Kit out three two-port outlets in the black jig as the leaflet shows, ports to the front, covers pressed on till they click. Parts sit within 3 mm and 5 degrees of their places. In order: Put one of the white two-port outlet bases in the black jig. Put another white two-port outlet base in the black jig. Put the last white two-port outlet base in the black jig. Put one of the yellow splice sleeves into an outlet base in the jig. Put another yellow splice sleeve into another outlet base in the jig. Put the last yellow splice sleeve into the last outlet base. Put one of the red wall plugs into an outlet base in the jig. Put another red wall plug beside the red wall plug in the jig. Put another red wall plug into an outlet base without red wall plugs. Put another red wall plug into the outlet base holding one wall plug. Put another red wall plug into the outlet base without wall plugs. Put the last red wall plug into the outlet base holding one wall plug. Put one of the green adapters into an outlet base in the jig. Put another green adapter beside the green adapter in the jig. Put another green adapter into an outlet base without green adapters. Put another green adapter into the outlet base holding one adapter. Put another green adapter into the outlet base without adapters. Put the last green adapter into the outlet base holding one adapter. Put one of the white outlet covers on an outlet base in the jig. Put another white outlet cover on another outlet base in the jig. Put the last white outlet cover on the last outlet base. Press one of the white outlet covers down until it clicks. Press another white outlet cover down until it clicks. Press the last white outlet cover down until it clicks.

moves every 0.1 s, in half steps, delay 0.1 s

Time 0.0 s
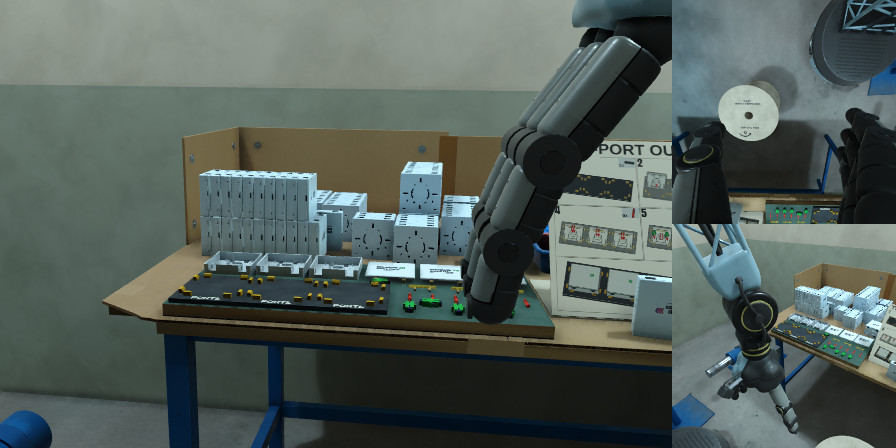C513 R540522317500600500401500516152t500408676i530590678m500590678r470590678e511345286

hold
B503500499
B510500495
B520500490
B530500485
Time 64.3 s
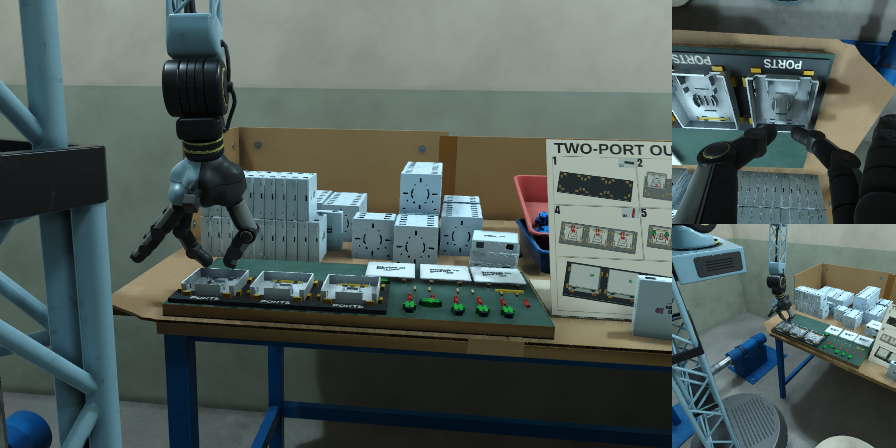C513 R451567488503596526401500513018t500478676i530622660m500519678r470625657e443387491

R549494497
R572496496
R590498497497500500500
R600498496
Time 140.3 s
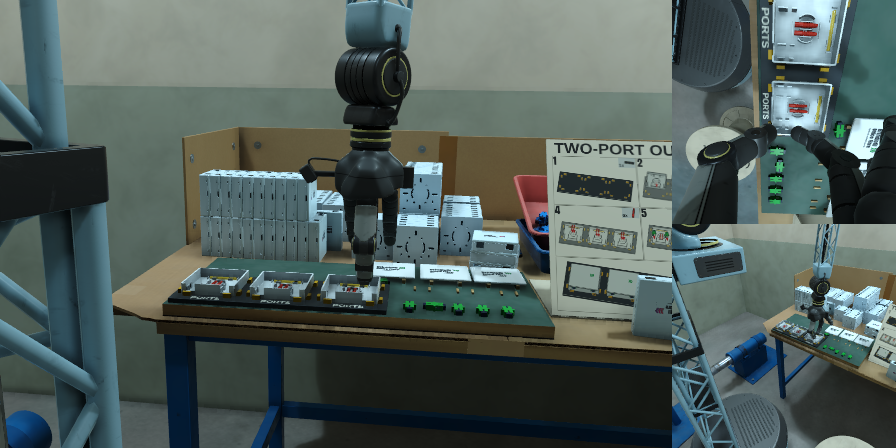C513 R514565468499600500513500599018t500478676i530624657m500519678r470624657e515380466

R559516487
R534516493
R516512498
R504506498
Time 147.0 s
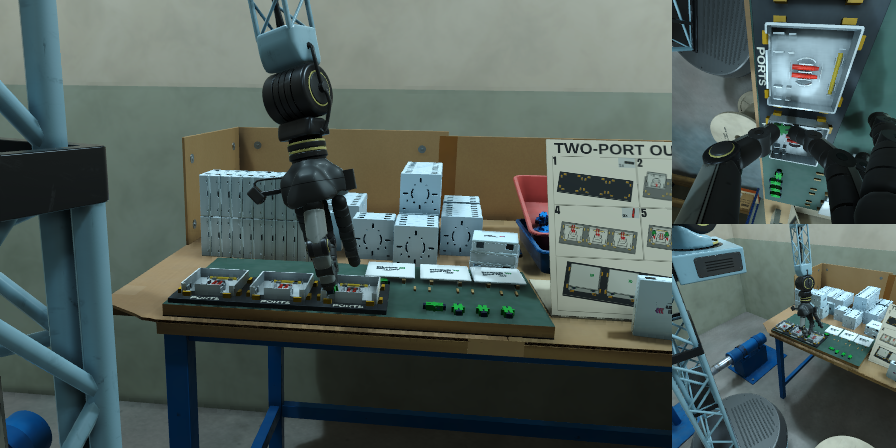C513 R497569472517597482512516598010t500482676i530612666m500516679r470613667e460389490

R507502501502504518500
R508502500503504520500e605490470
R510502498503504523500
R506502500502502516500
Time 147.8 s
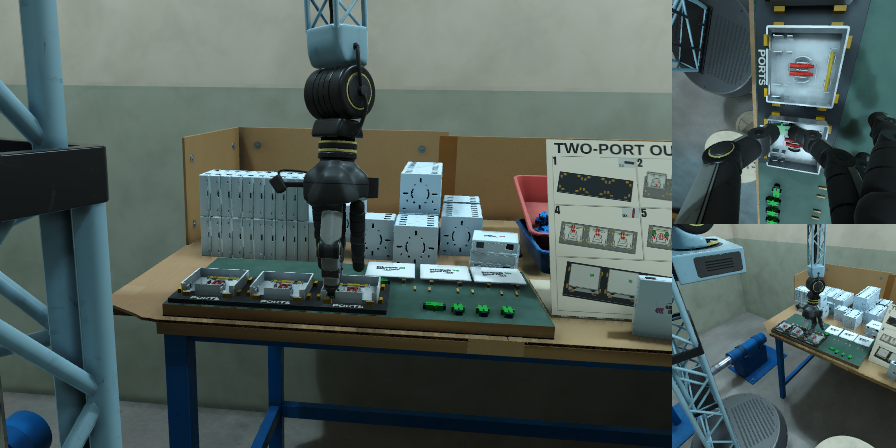C513 R499570473498599484512516598010t500482677i530612666m500515679r470613667e488387482

hold
hold
hold
hold
R500500500499500499500t500503499i500501500m500496498r500505496
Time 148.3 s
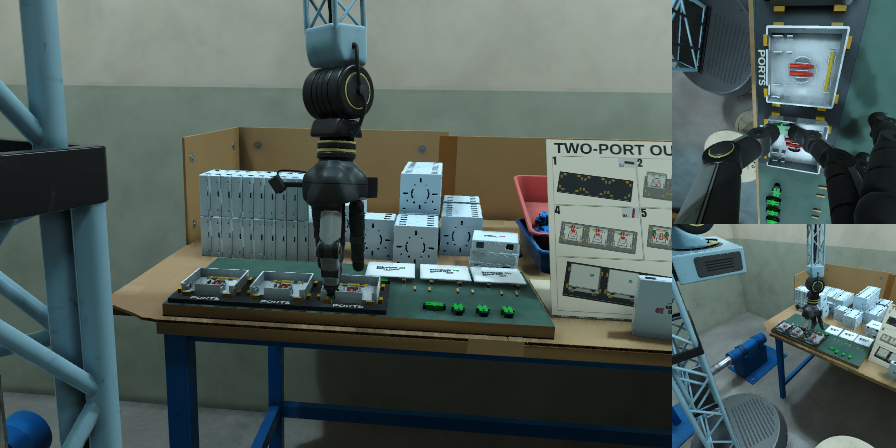C513 R499570473499599485513515598010t500482677i530612666m500515679r470613667e488387482

Rt500501499i500505497m500498499
Rt500498499i500510493m500502499
Ri500510491m500503499r500511490
Rt500497500
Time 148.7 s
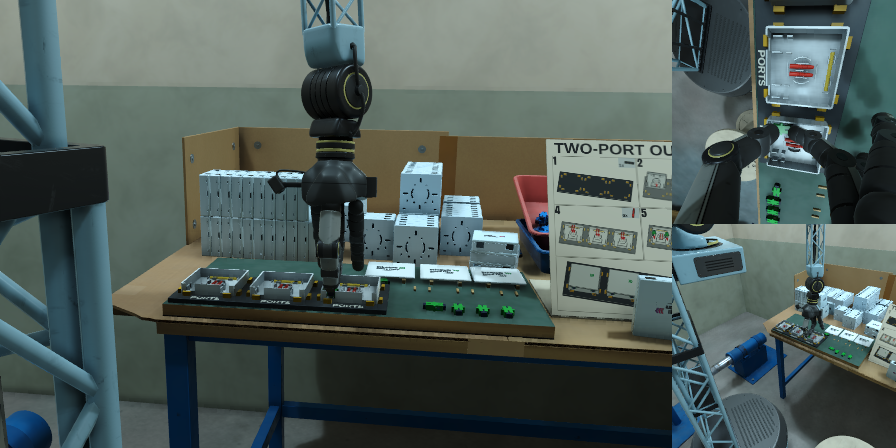C513 R499570473499599484513516598011t500482676i530617663m500516678r470614666e487387483

Rt500498500i500504496m500502500r500510491
R500498500r500507494
R500494500
R501486499r500503497
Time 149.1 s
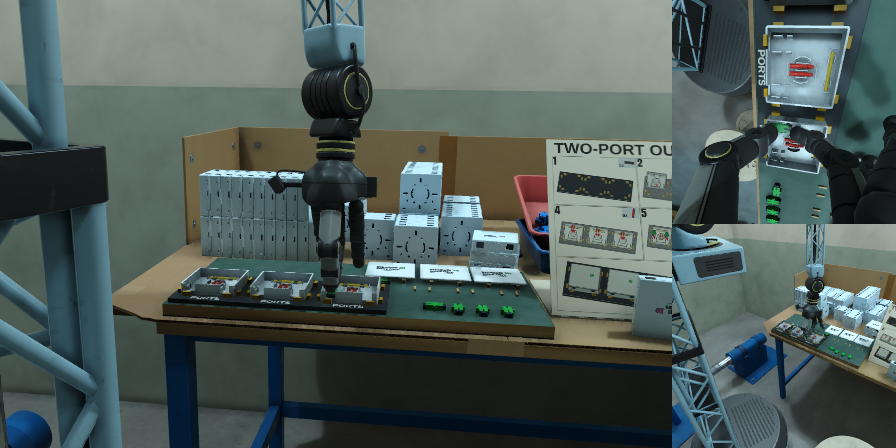C513 R499570473499599484513516598015t500480676i530624657m500518678r470620661e487387483

R500478500r500503497
R501476499501502499500r500503497
R504482498501506499500
R510490498501514499500
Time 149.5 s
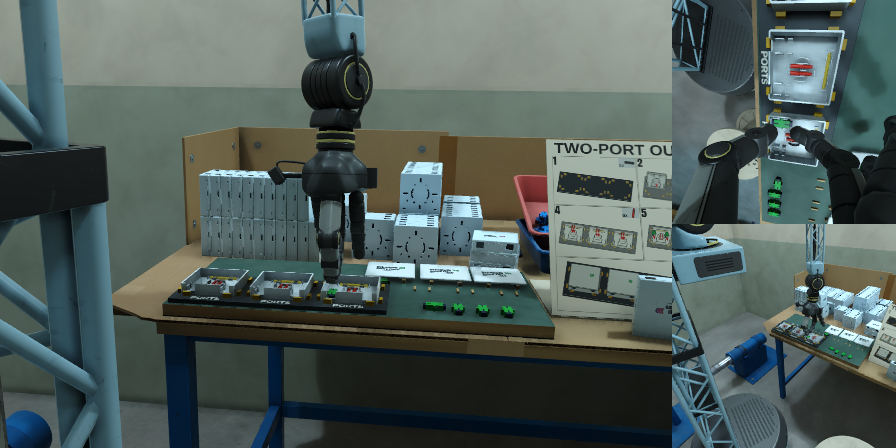C513 R499566473500599485513515598016t500479676i530625657m500518678r470621660e486383482

R518496498504526498500r500505496
R525500494504534498500
R532500492503536497500r500503498
R534500493504538496500
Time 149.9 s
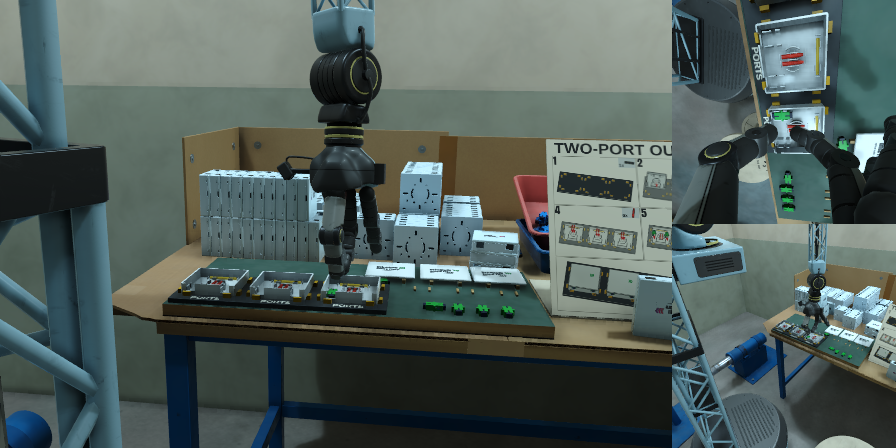C513 R502565472499599487530513594016t500479676i530625657m500518678r470624657e492381479

R532500495504538496500
R532500492504538496500r500499501
R535498492504538496500
R535498492504538496500
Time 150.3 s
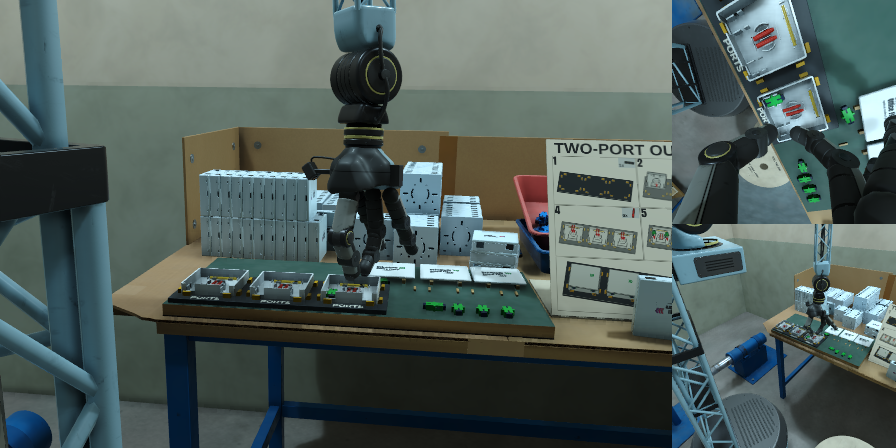C513 R510565470499600490556509582016t500479676i530625657m500518678r470625657e500381475

R534500493503538494500
R532500492503538494500
R532500492503536494500
R535500492500536494500
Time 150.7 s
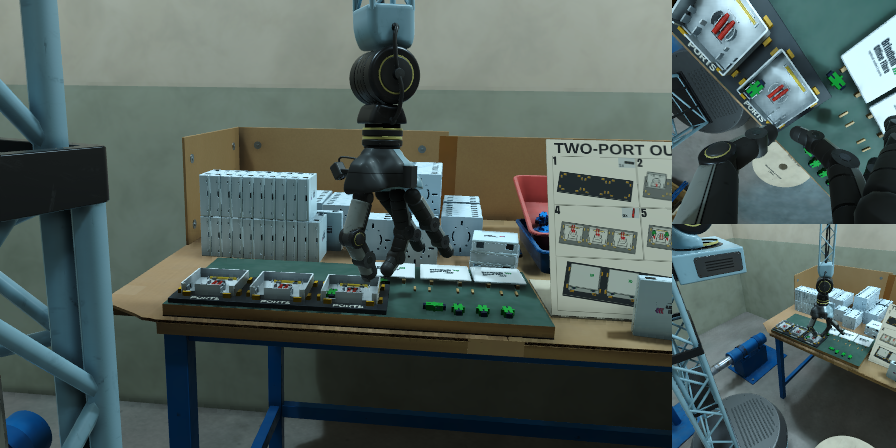C513 R517565469500600493578504563016t500479676i530625657m500518678r470625657e506381472

R535500492500538494500
R532500495501538493500
R534500493501538493500
R534500493500536494500
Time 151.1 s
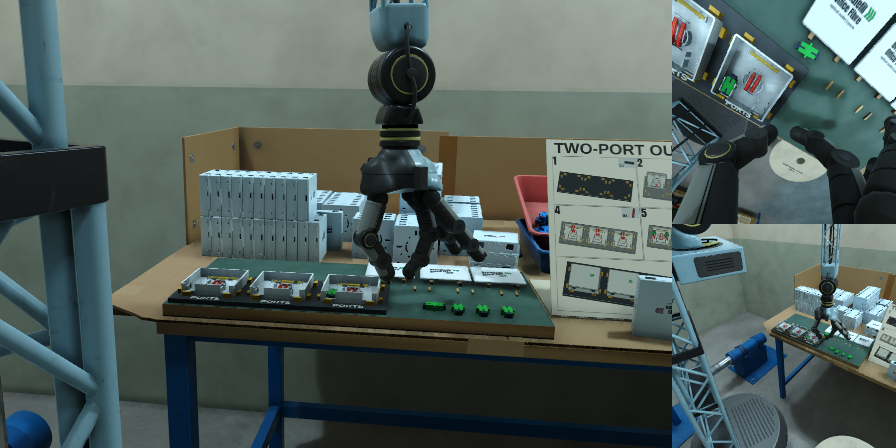C513 R524565467503600493592500539016t500479676i530625657m500518678r470625657e508381470

R532498495498536496500
R530500495498538496500
R534502493498538493500
R531508493498534493500
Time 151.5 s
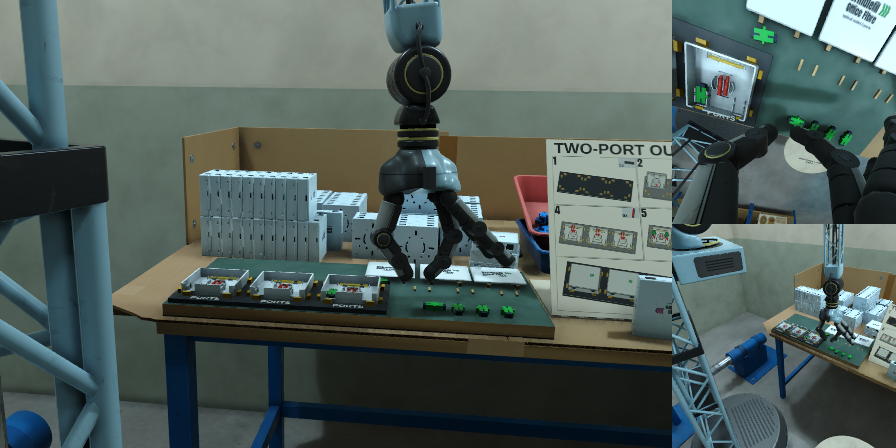C513 R531565466504600491599497511016t500479676i530625657m500518678r470625657e507382472

R523514497497532494500
R515518495498524496500e472530523
R508516500500512497500e483522515
R503512497499506499500e495512506
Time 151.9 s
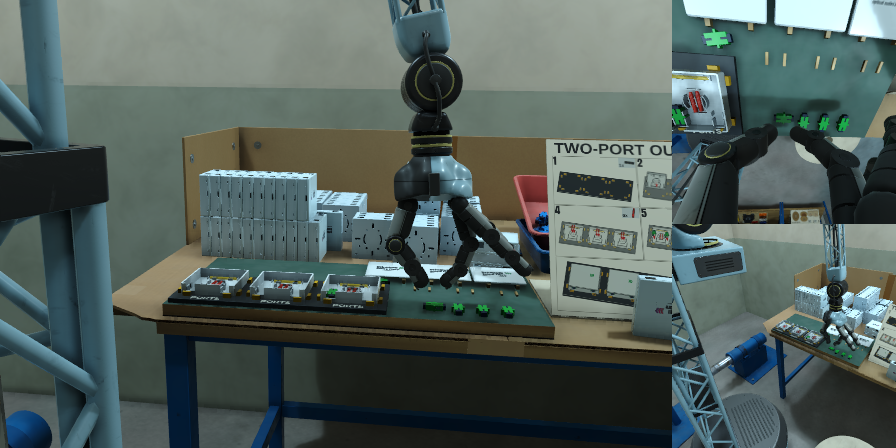C513 R537567465506599489599493488016t500479676i530625657m500518678r470625657e501387476

Re499504501
hold
hold
hold
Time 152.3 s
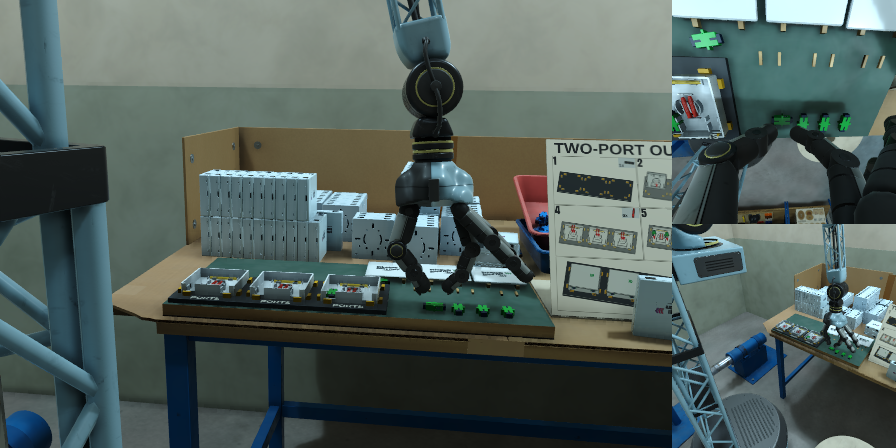C513 R537569464506599488599492485016t500479676i530625657m500518678r470625657e501389477

R501502501t500498500m500502500
R501506501
R501510501
R501512501501500501500
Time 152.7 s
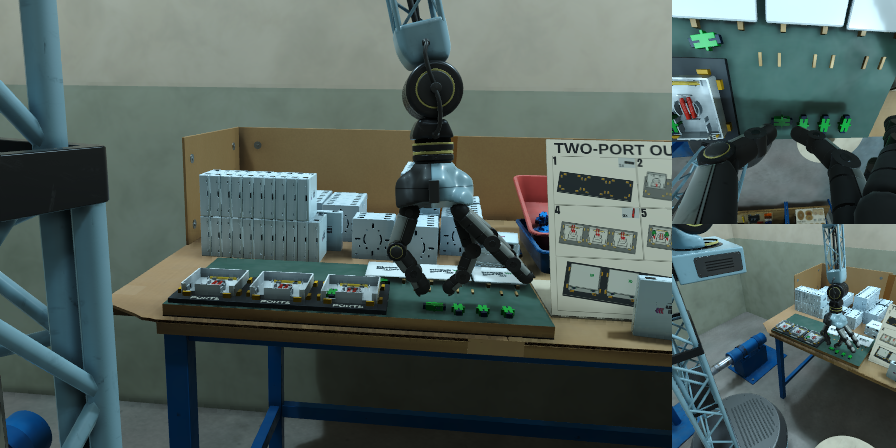C513 R537570464506599488599492485018t500478676i530625657m500520678r470625657e501390477

R501512501
R501510499
R499510499
R500512500
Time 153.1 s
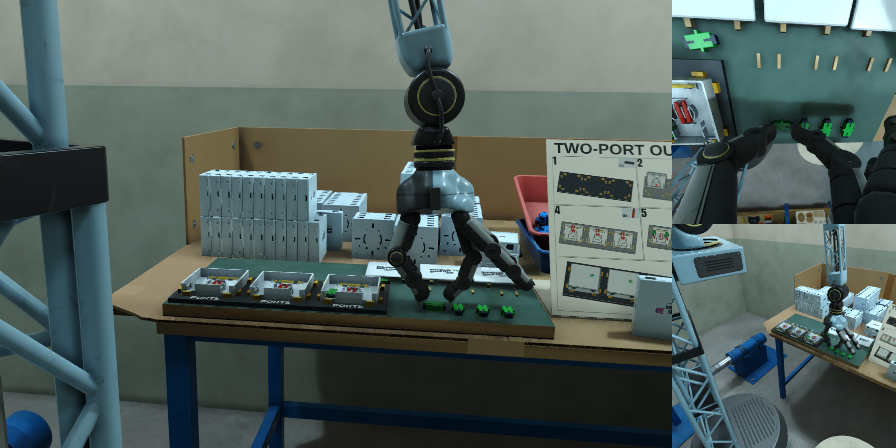C513 R537572465505599489599493485019t500477676i530625657m500520678r470625657e502392477

R501510499
hold
hold
hold
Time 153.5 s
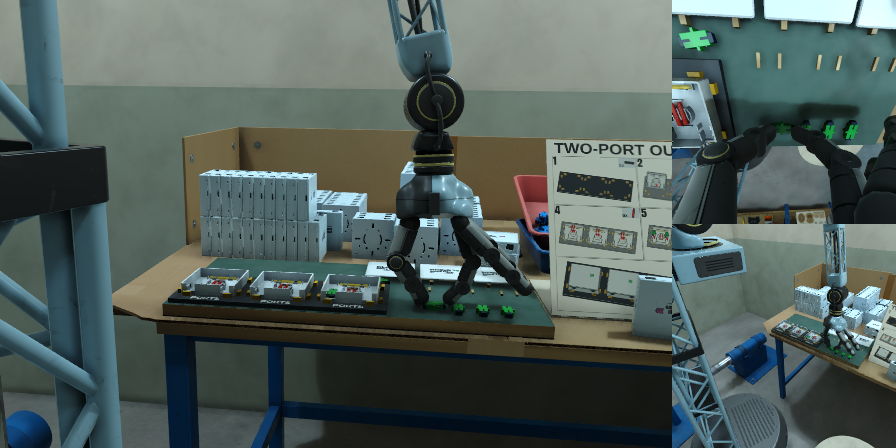C513 R537574465505599489599493485019t500477676i530625657m500520678r470625657e503393477

Rt500502500m500499500
Rt500505500m500496500
hold
Rt500505500m500496500
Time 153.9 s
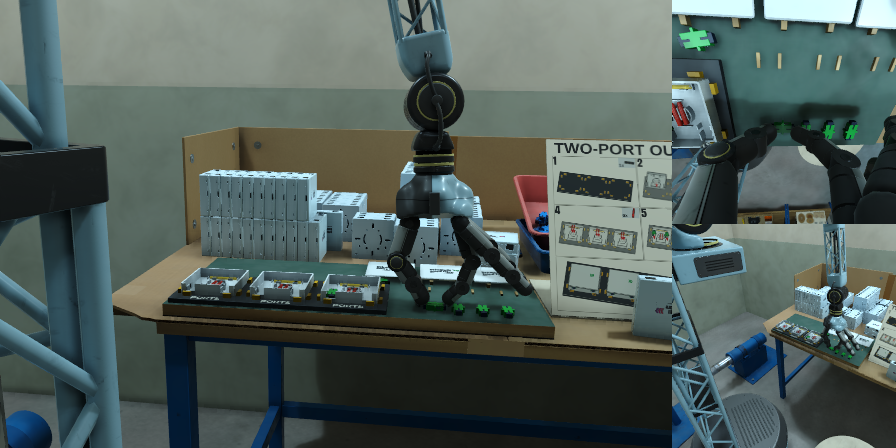C513 R537574465505599489599493485016t500479676i530625657m500518678r470625657e503393477

Rt500505500m500501500
Rt500505500
Rt500505500m500501500
Rt500505500
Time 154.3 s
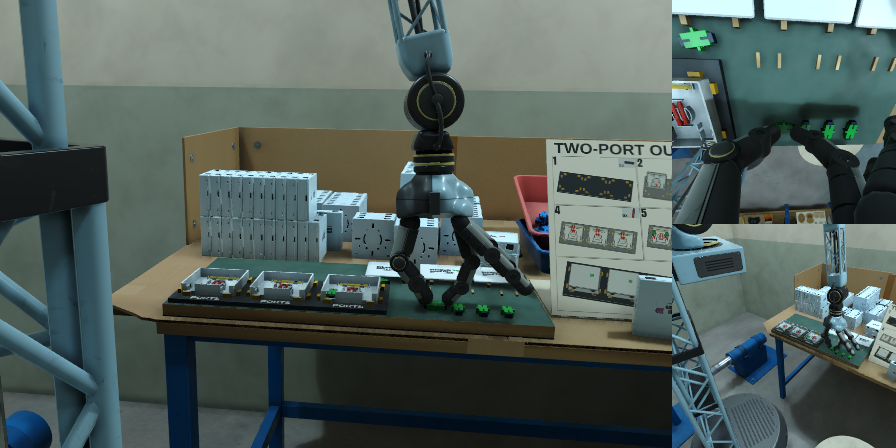C513 R537574465505599489599493485012t500484676i530625657m500519678r470625657e503393477

Rt500505500
Rt500501500m500498500
Rt500502499i500497503m500494498r500498502
Ri500496504m500494498r500496503
Ri500494505r500495504
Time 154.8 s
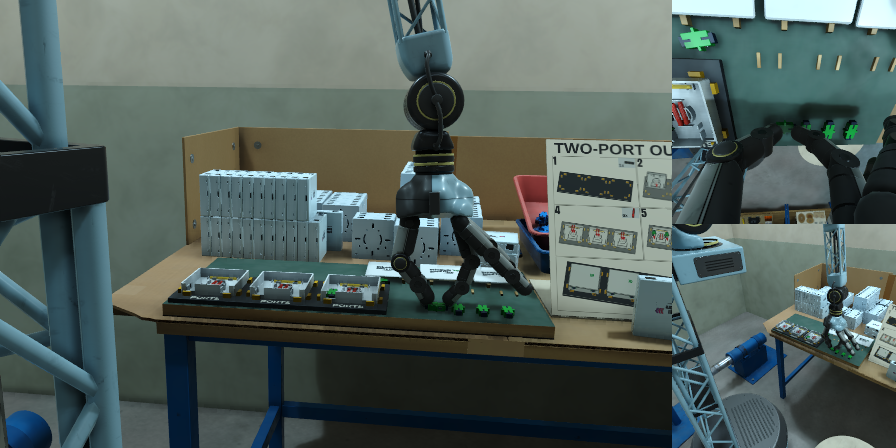C513 R537574465505599489599493485011t500486676i530624658m500520679r470624658e503393477

R501496501i500492506r500496504
R500490500i500493506r500493505
R500482500i500494504r500493505
R500472500500498500500
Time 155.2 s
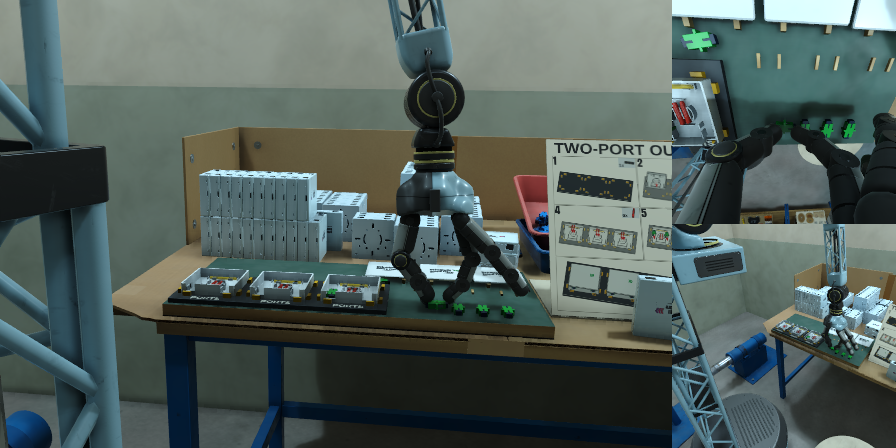C513 R537572465505599489599493485011t500485676i530616664m500519679r470617663e503392477

R497466500500490500500
R492466500503482500500
R487474502506472503500
R484484502506466505500
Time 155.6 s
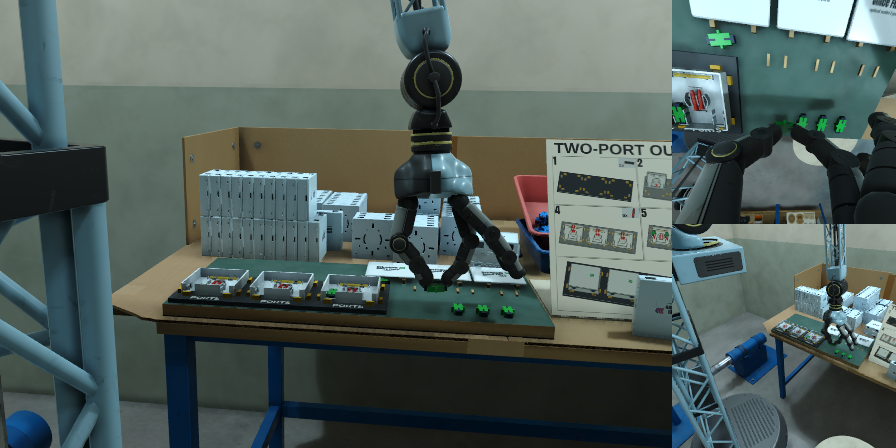C513 R536565465506599491600493495011t500485676i530612666m500519679r470613666e504385474

R483492503506464505500i500500501r500499501
R480496506506462505500
R480498503506462505500
R479500502506464505500
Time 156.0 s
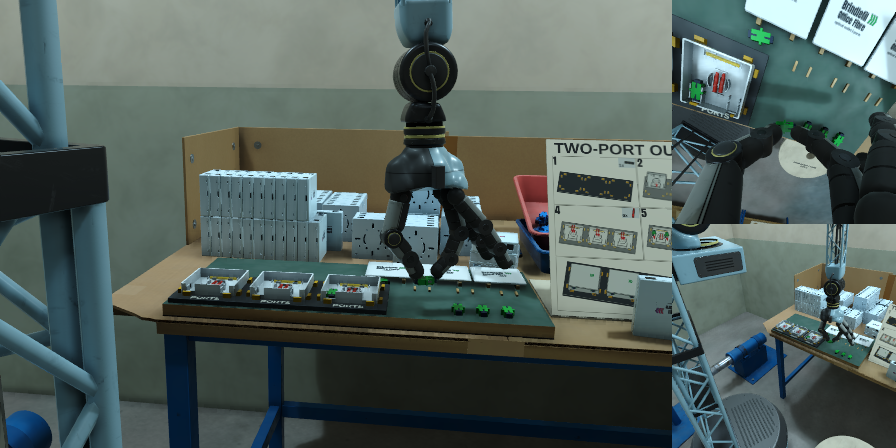C513 R532564466504600496597497523011t500485676i530613666m500519679r470613666e515380465

R480500503506464505500
R480500503504464507500i500501499
R480500503503464506500
R479500505503464506500
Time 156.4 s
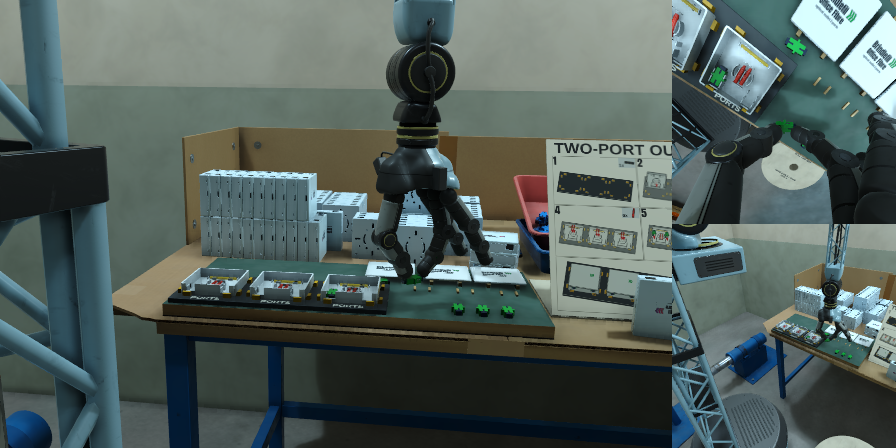C513 R528564467501600500588499548011t500485676i530613667m500519679r470612667e523379459

R480500503503464508500i500499500
R482500505503464508500
R482500505502464507500
R480500503502464507500
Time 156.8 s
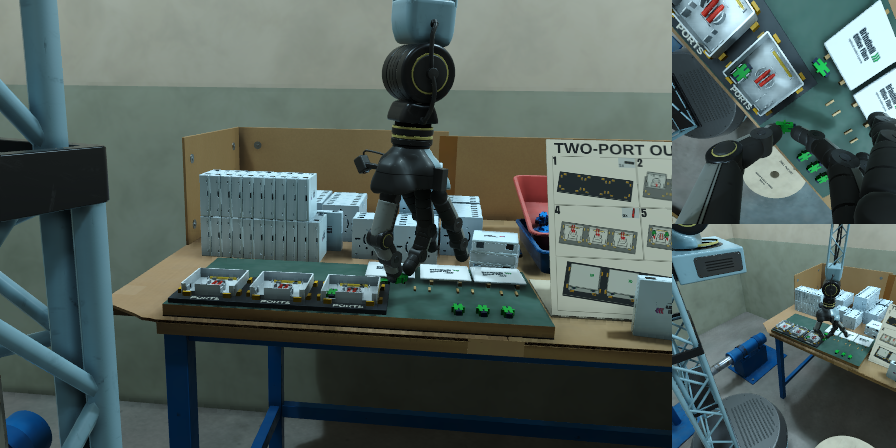C513 R524564468495600502571502570011t500485676i530612667m500519679r470612667e525379457

R480500503502464507500
R482500505500464508500
R480500506500464508500
R480500506499464507500
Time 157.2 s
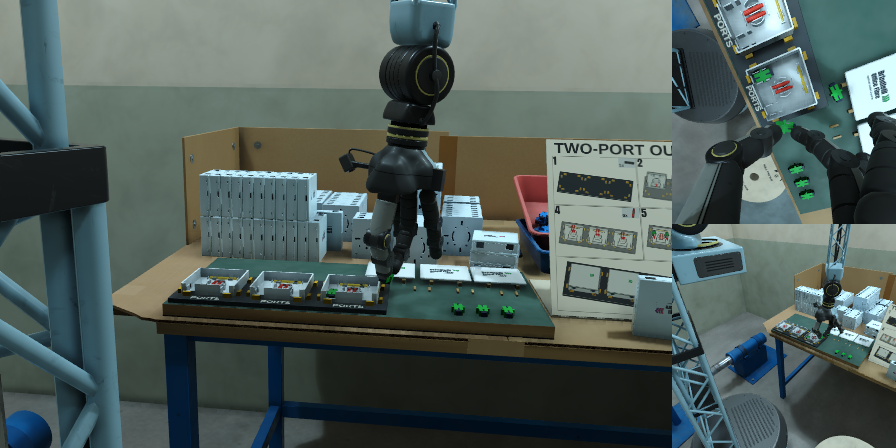C513 R519564469489599500549505587011t500485676i530612667m500519679r470612667e525380457

R482500505499464507500
R482502505499464507500
R483506503497468506500
R489510503499474504500
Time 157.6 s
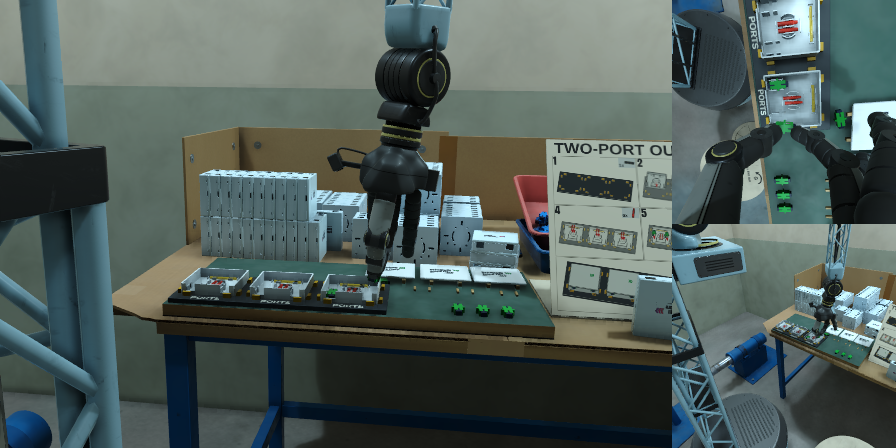C513 R515564470485599496523508597011t500485676i530612667m500519679r470612667e523381459

R494510503500482503500
R499510501499492501500
hold
R499502499500500500500
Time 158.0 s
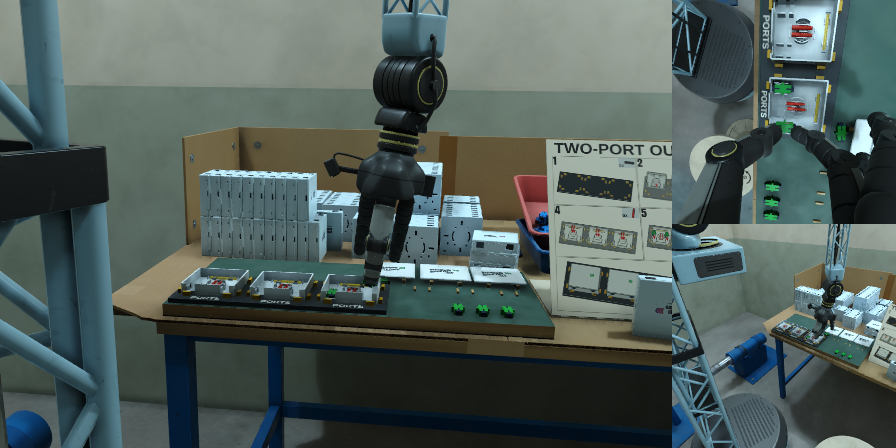C513 R514567470483598493512509599011t500485676i530612667m500519679r470612667e521383462

hold
hold
hold
R497502497
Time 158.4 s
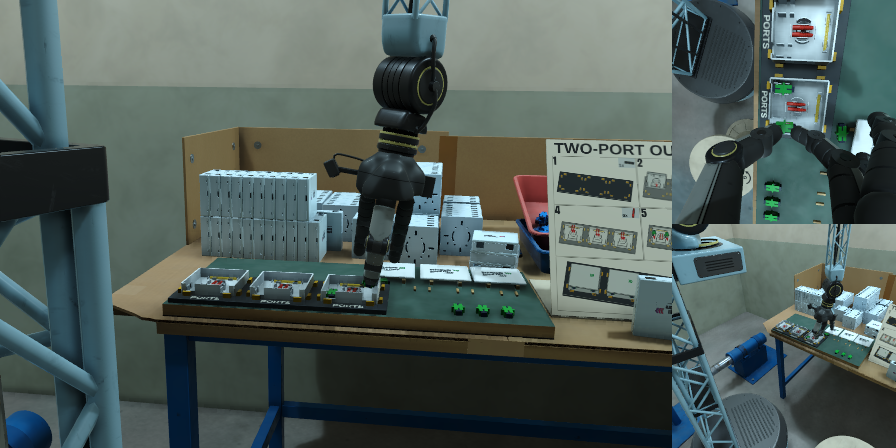C513 R514567470483598493512509599011t500485676i530612667m500519679r470612667e522383461

R498506493
R498508490
R498508493
R500506494
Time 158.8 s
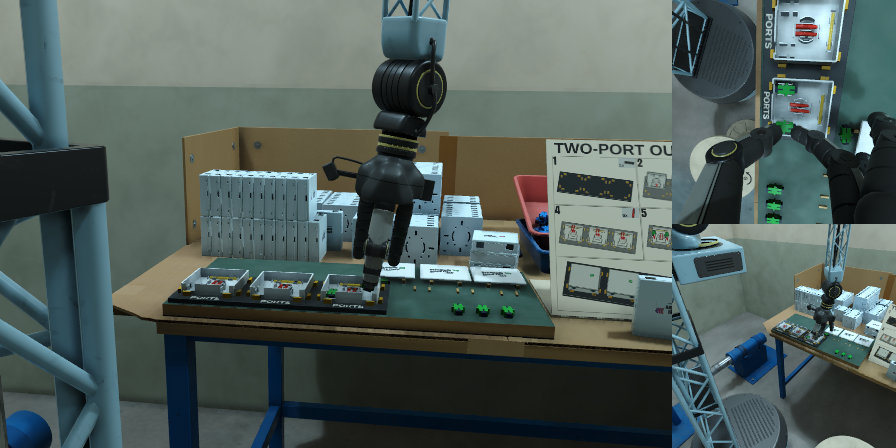C513 R513568469483598493512509599011t500485676i530612667m500519679r470612667e522384461

hold
R503502500
hold
R503502503
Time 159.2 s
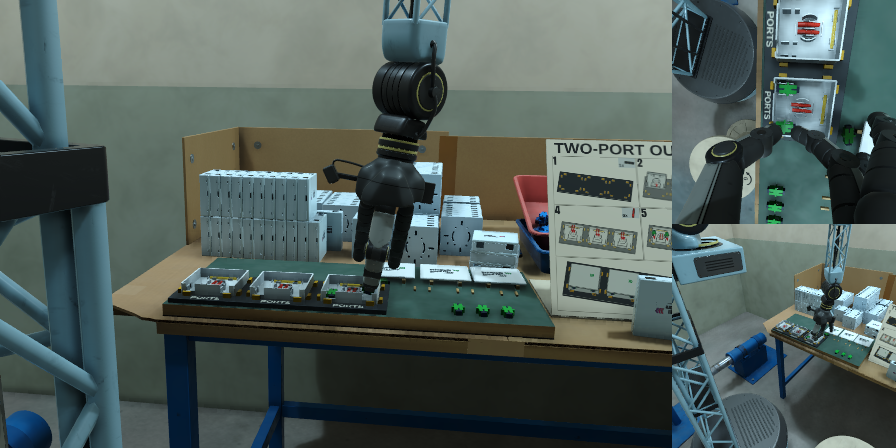C513 R514569468483598493512509599011t500485676i530612667m500519678r470612667e523385461

hold
R499502499500500497500
R497502497500500494500
R496502499498500493500
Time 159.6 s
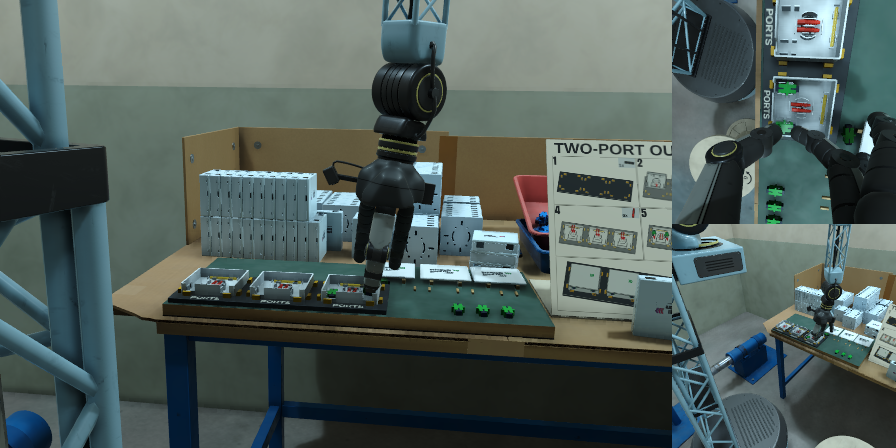C513 R514569468485599493512509599011t500485676i530612667m500519678r470612667e522386462

R497502500500500492500
R496502502500498489500
R494504500497498486500
R492504500497498483500
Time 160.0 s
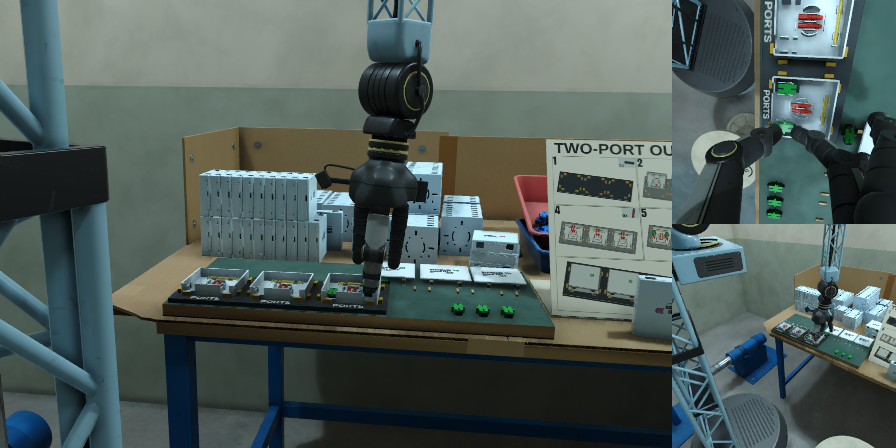C513 R513569469492599493512508599011t500486676i530612667m500519679r470612667e516385466

R490504499498498482500
R490504499498498479500
R493504499498498479500
hold
